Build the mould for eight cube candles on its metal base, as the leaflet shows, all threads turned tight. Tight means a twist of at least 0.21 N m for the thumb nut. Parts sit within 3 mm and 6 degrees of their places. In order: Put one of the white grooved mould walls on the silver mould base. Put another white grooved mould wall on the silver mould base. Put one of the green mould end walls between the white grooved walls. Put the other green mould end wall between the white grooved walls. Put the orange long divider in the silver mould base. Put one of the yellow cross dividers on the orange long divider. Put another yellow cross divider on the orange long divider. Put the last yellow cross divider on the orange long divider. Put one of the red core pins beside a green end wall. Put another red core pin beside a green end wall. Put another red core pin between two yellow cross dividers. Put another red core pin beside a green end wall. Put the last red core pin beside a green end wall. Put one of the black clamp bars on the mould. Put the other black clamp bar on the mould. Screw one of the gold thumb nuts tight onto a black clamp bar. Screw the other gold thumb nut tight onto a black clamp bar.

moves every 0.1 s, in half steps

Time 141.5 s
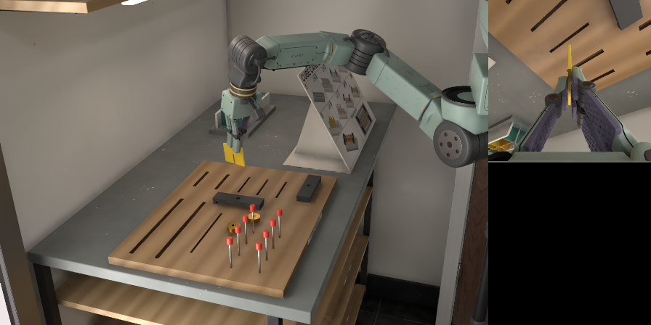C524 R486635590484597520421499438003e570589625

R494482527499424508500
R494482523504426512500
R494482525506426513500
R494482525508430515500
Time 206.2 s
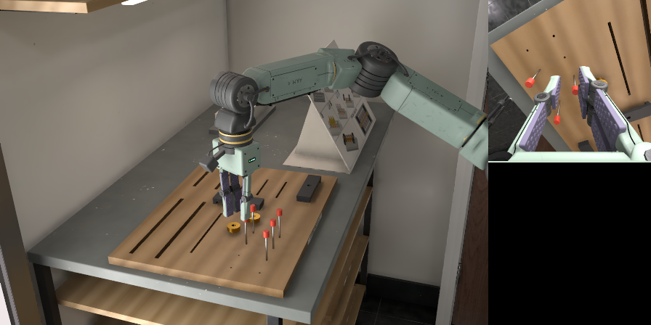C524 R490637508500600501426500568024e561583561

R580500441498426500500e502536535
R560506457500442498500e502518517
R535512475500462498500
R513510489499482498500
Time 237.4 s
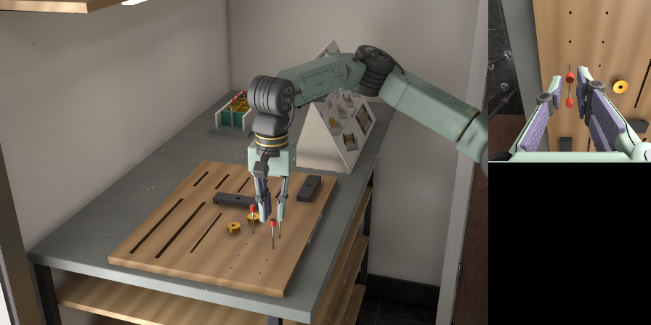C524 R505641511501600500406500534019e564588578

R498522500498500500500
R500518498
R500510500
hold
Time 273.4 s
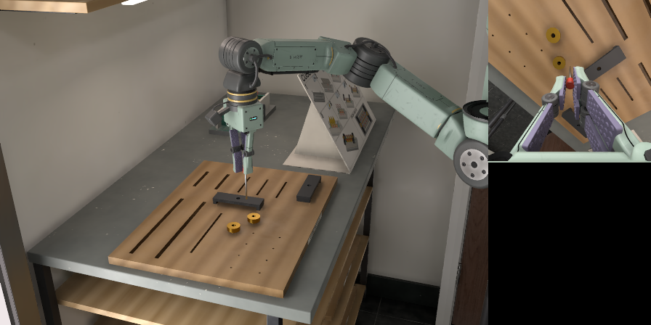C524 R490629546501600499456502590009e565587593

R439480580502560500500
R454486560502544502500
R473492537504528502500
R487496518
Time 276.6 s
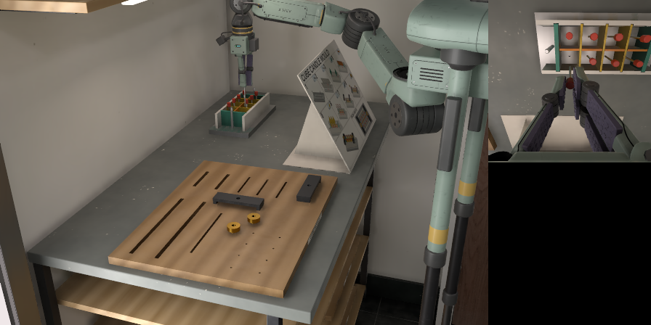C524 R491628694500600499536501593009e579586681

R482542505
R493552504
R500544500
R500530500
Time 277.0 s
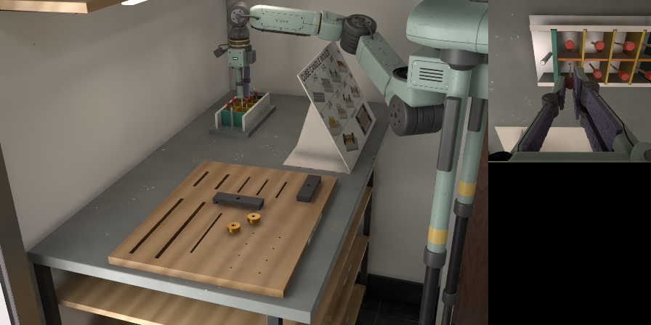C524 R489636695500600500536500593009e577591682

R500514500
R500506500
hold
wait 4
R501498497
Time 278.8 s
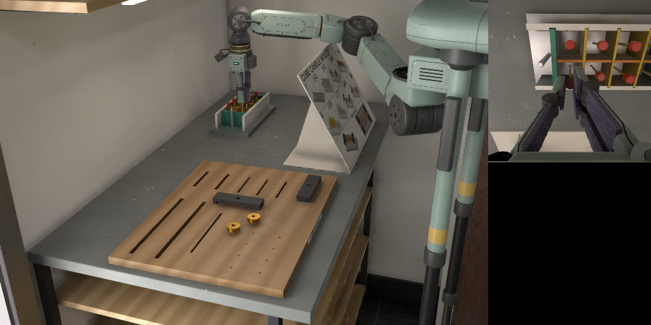C524 R490640694500600501536499593009e579592683

R500510500
R500508500
R500510500
R500510500
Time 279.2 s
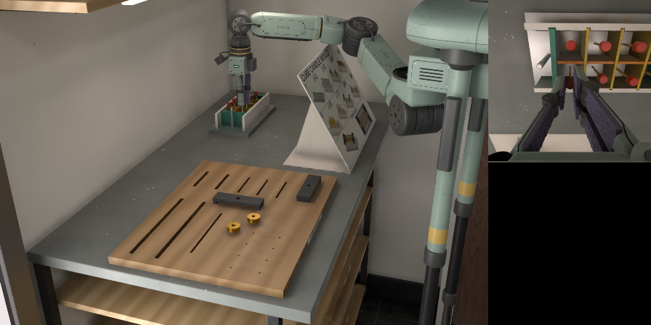C524 R490642694500600501536499593009e579593684

hold
hold
hold
Re500488496
Re499462485
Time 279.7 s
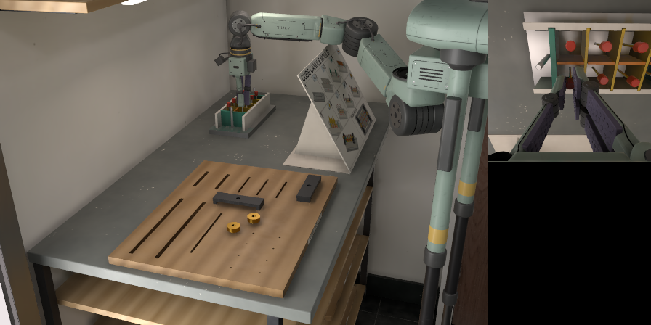C524 R490643694500600501536499593009e579592684

Re500448478
Re497444472
Re496446471
Re493450470
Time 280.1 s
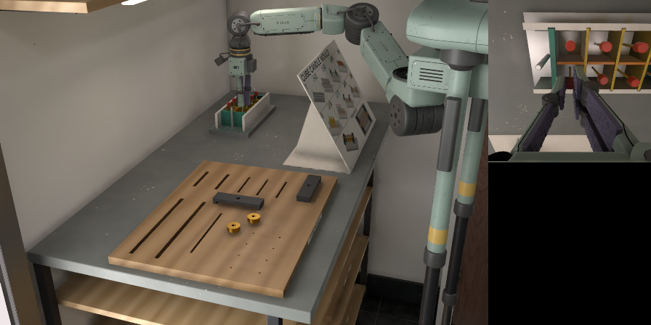C524 R490643694500600501536499593009e579581678

hold
Re497486490
hold
hold
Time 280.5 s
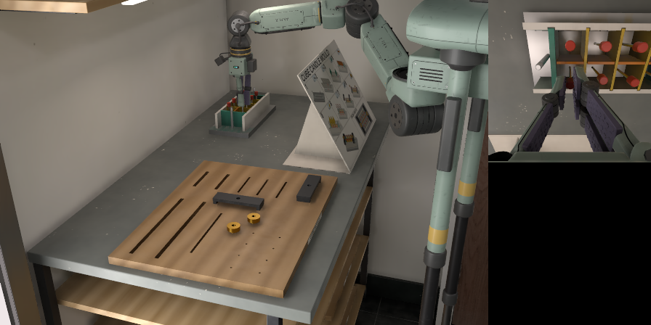C524 R490643694500600501536499593009e578576675

hold
R500508500
R500514500e501516511
R500510500e501514511
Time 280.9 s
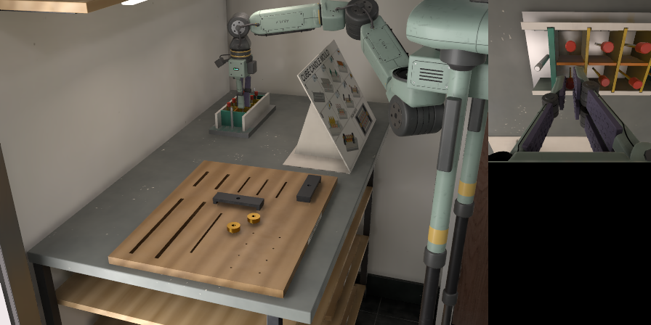C524 R490644694500600501536499593009e578578676

Re500506504
hold
hold
R500502500500500500511
hold
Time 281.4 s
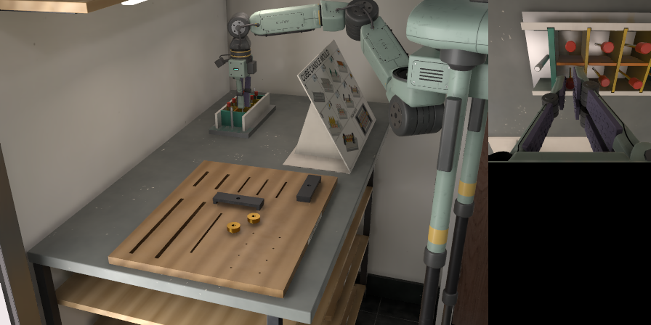C524 R490644694500600501536499593009e578578676

hold
hold
hold
hold
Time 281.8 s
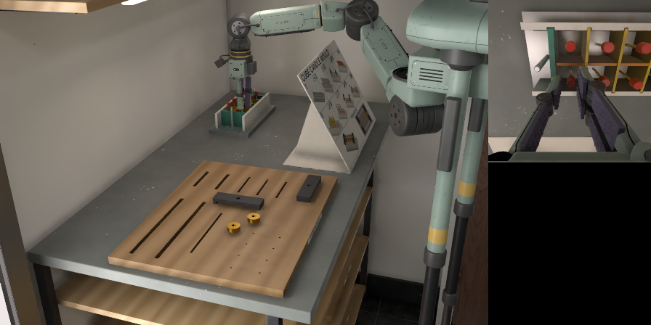C524 R490645694500600501536499593020e578578676

hold
R500482500e500504504
R500466500e501508506
R500464500e500508504
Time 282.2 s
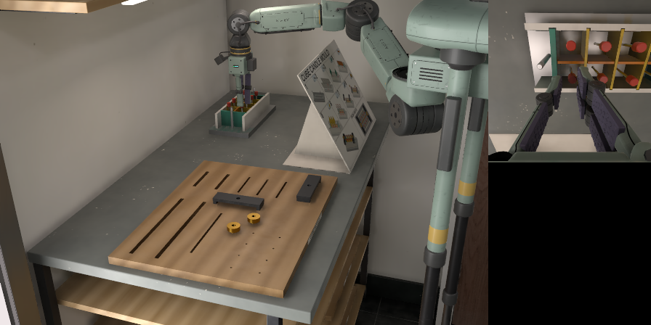C524 R490642694500600501536499593020e579579677

R500472500e499506503
R500484500e499504503
hold
hold
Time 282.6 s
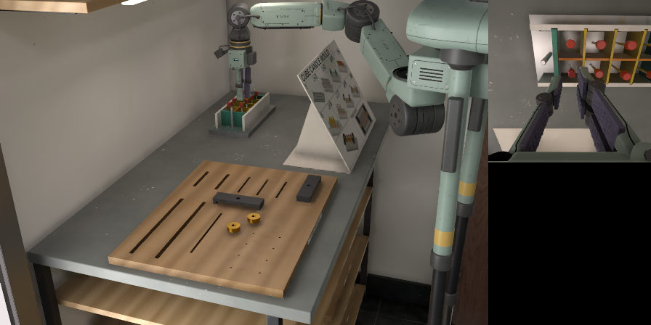C524 R490637694500600501536499593020e579580678

hold
B497501504
B490504515
B481507530
B472509544
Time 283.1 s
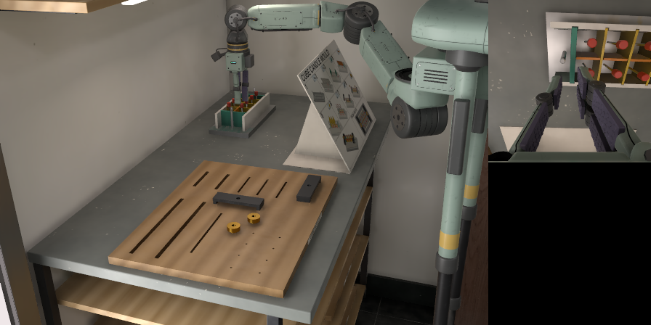C524 R488637688500600500533500594020e577580671

B464511556
R502498499 B459513563
B456514568
B457513567
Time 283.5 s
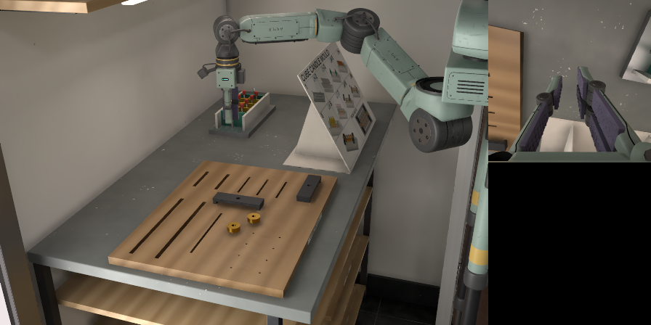C524 R480637638500600501514499599020e571580643

B460512562
B466510553
B474509541
B483506528
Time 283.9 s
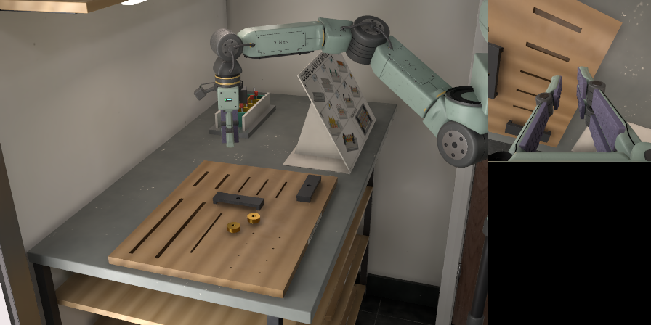C524 R482637598500600501497499600020e571580617

B493502512
hold
hold
hold
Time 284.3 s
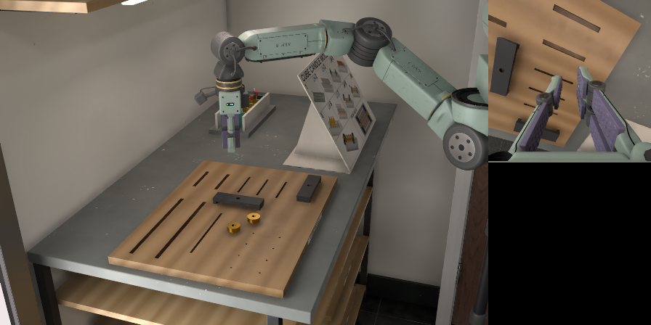C524 R483637593500600501495499600020e571580614

hold
hold
hold
R502512476500508500528e494516506
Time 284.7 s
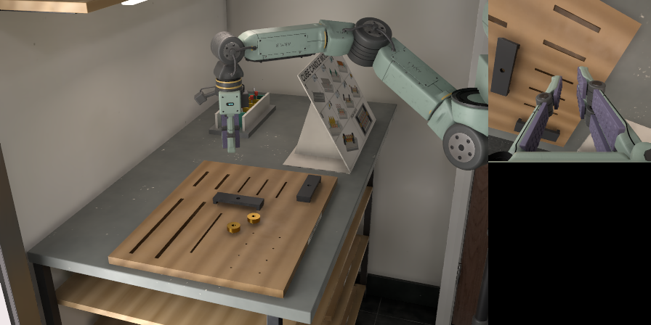C524 R483637593499600501496499600020e571580614

R504524448500518500500e487534513
R507536421500528500500e475554514
R509544403500534500500e466566508
R511548395498536500500e464548494
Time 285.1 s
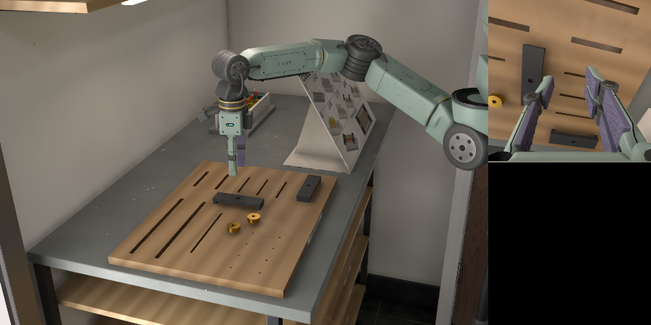C524 R485646574500600501518499598047e566591616

R509544399498534500500e467522482
R507532425498526500500
R505522454498518498500
R503510480
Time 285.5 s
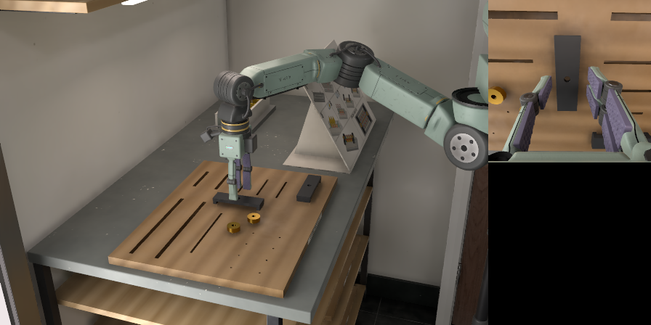C524 R486652560500600500535500594048e560594612

R501502492500502500500
hold
hold
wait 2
R498500502
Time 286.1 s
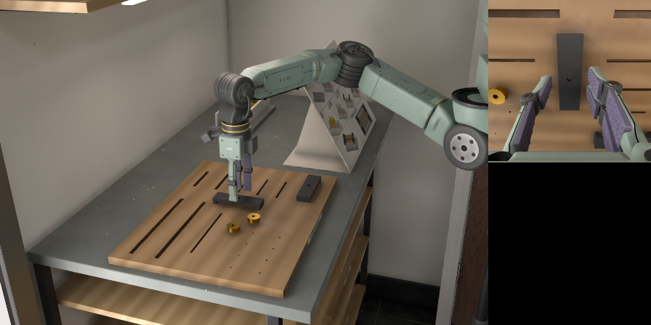C524 R486652560500600500535500594048e560593612

R498502504
hold
hold
hold
R500514498498500500493
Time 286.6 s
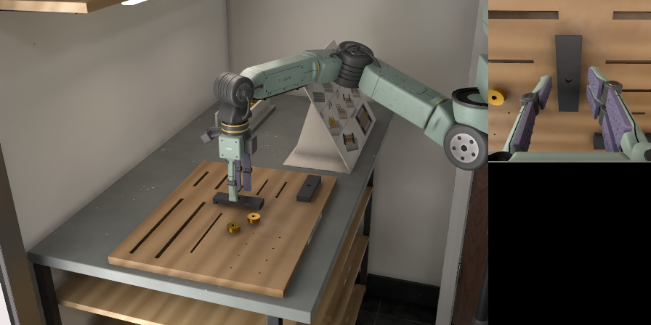C524 R486652560500600500535500594048e560594612

R500524498
R500520500
hold
hold
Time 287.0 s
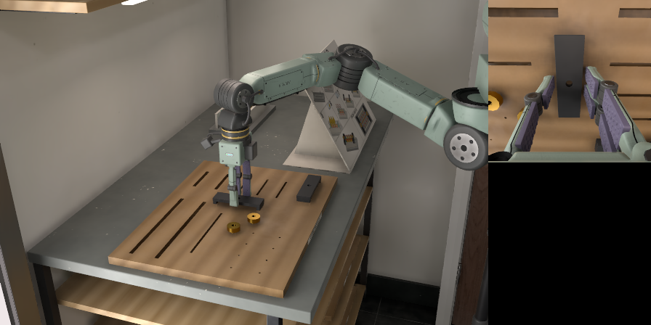C524 R486656560500600499535501594041e560596613

R500498500500500500460
hold
hold
hold
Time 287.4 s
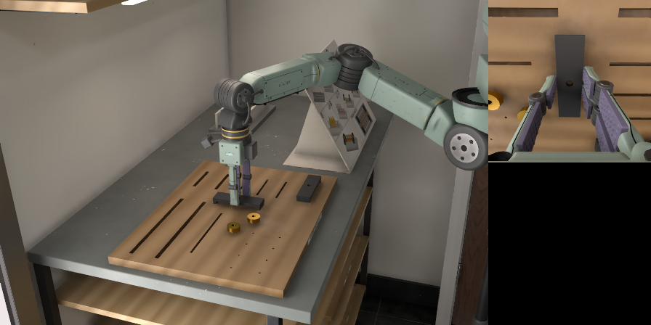C524 R486656560500600499535501594034e560595613

hold
hold
hold
hold
R496482500500488500500
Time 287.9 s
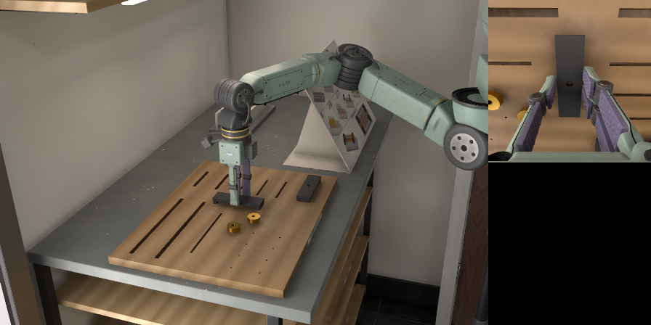C524 R486656560500600499534501594034e560595613

R488462499500472500500
R472446496500458500500
R458440497502448500500
R450438495502444500500
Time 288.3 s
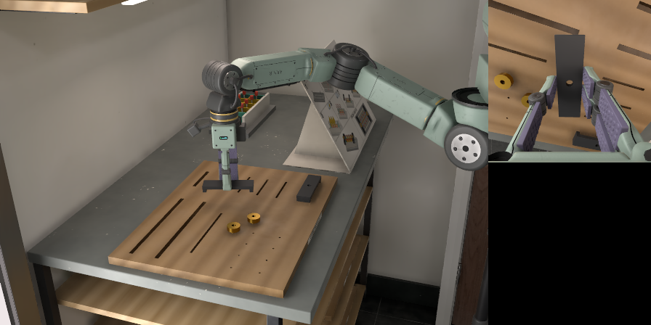C524 R479644559501600500501500600034e556594608

R452442495500448500500
R462458497500460502500
R476474498502476502500
R488486499502488502500
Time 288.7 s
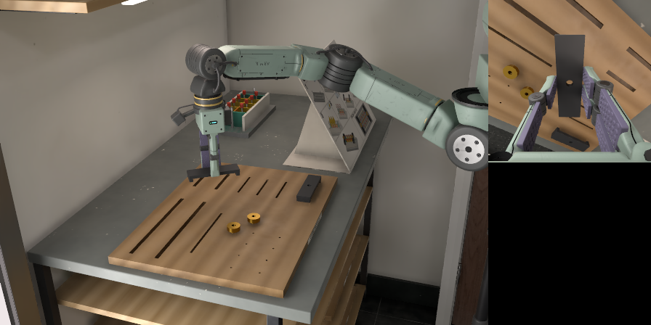C524 R472635558501600500476500597034e551592599

R496496500500496500500
hold
hold
hold
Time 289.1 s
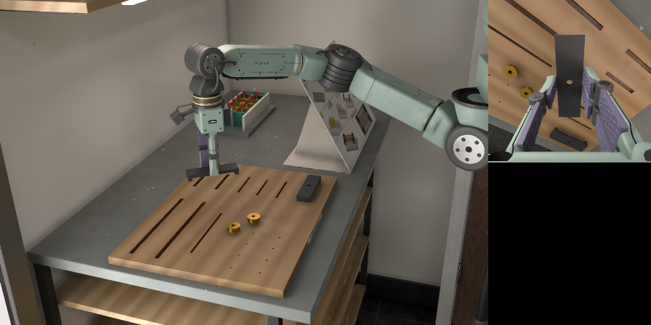C524 R472635558501600500475500597034e550592599

Re508480495
Re515458489
Re517450485
Re517452483
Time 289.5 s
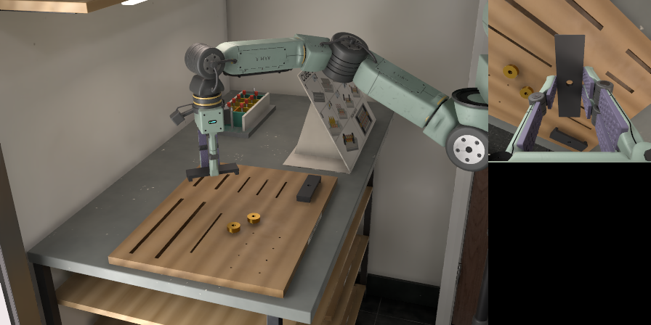C524 R472635558501600500475500597034e553585597

Re515456479
Re513462479
hold
hold
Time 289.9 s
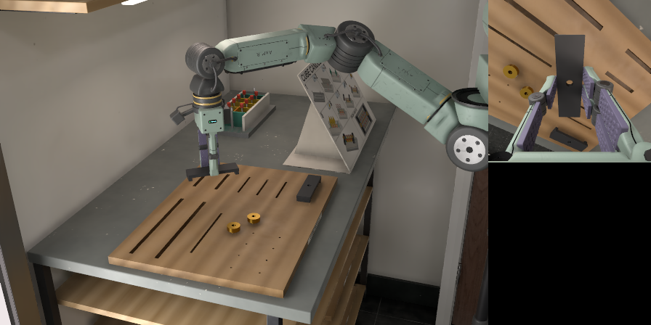C524 R472635558501600500475500597034e555578593

hold
B501499498
B505495491
B511489479
B516482466
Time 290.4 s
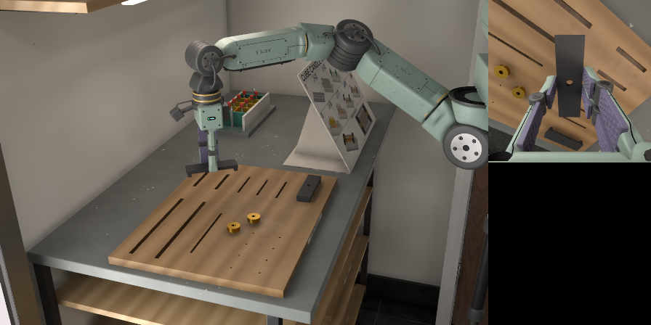C524 R471635566500600500478500597034e555578599

B522475453
B526469445
B529465437
B531462432
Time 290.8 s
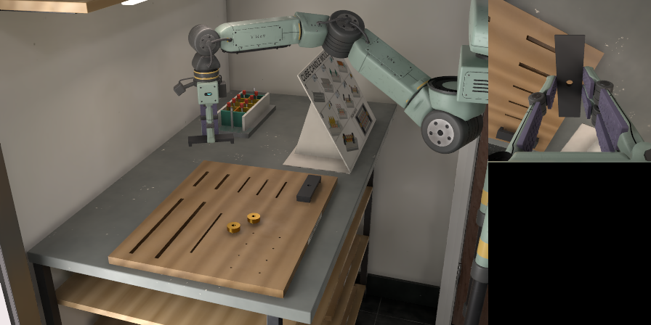C524 R469635615501600500494500600034e557578633

B532461429
B533459427
B532461429
B531463432
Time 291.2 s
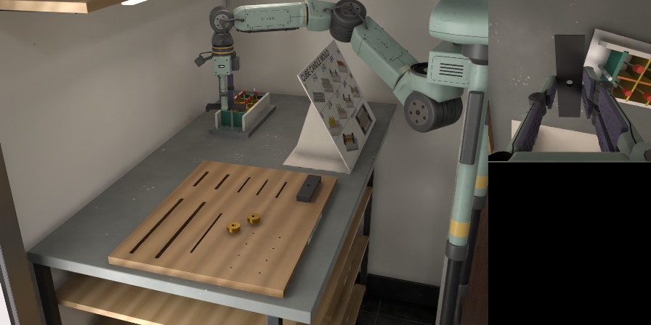C524 R477635671501600499513501599034e569578677

B529466437
B525470444
B521475454
B516481465
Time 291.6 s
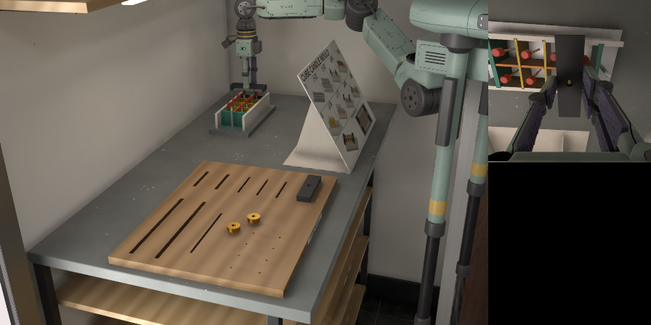C524 R497635726500600499532501595034e586578709

B511488478
B505495491
hold
R499498496
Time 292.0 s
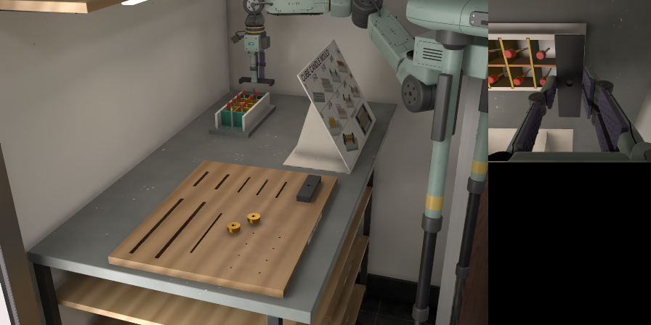C524 R502635736500600499536501593034e590578716

hold
hold
hold
hold
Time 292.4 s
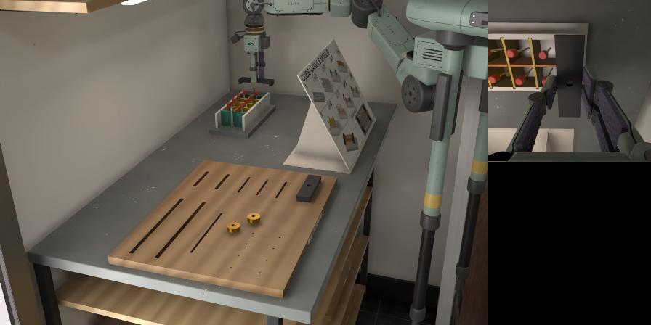C524 R502635736501600500536500593034e590578716

R496510501
R491520505e492520509
R489522506e492526512
R493516504e495520509
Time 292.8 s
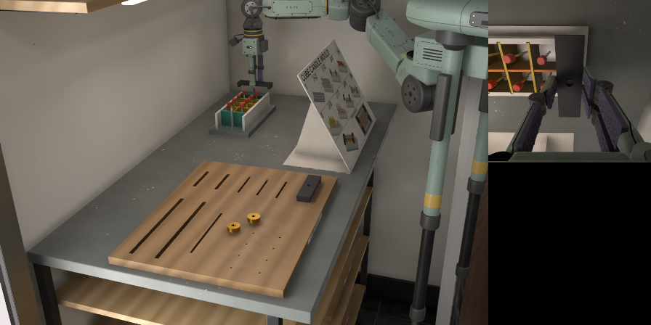C524 R501639737501600499536500593034e588581717

R497508503e499512506
hold
hold
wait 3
R499500498
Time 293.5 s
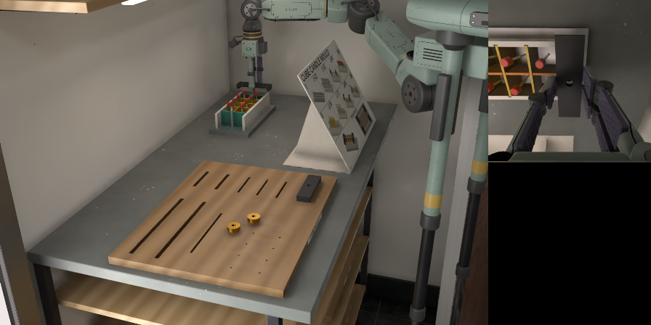C524 R500640737500600500536500593034e588583718

hold
R500500497
hold
hold
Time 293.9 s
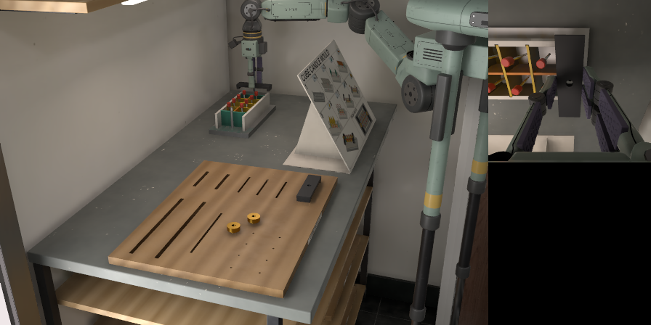C524 R500640737500600500536500593034e588583718

hold
R498500501
R498502501502500499500e498508504
R498506501e498514507
R500510500e502516509
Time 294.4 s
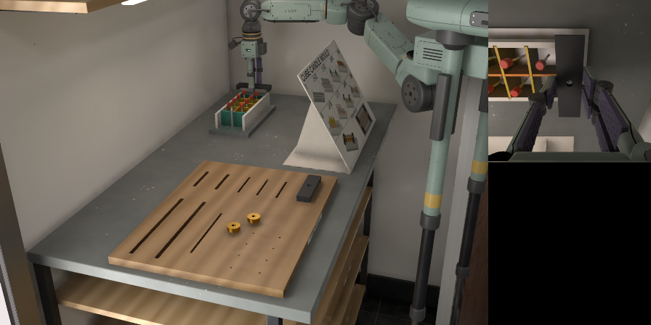C524 R500641737501600500536499593034e588584719

R500510500e502516509
R500510500e502516509
R500510500e502516509
R500510500e501516507
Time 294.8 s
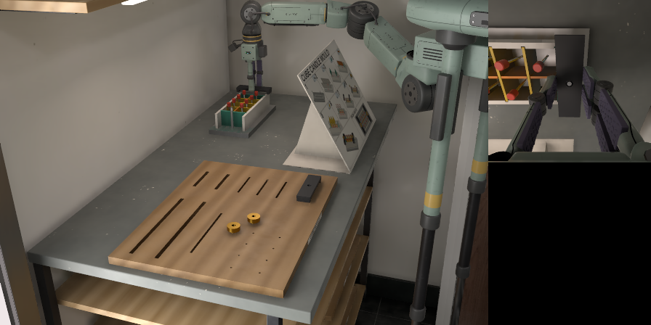C524 R500643737501600500536499593034e588588721

R499510498e502514506
R499510498
R500510500
R500510500
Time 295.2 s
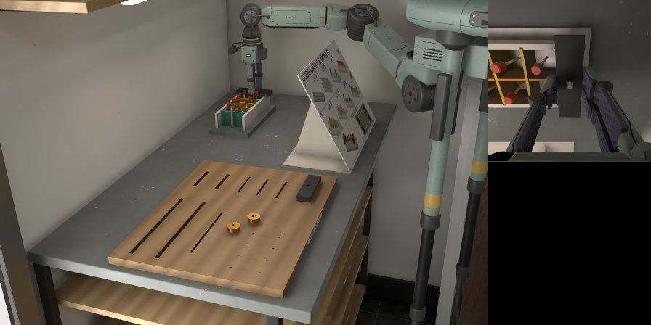C524 R500645737501600500536499593034e588590722

R500506500
R500502500
hold
hold
R500500500500500500510
